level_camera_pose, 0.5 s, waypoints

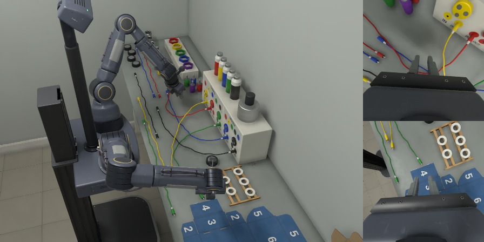R 108 1141 908, 0 88 47, 100 0 1, 24. L -10 1198 1634, 26 92 30, 70 3 -71, 21. Base. Camera 1301, 0 65 76, 100 0 0
R527785477500588547600500501024 L498799659526592530570503429021 B500500500

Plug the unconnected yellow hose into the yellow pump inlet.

L455805667498593538597511479021
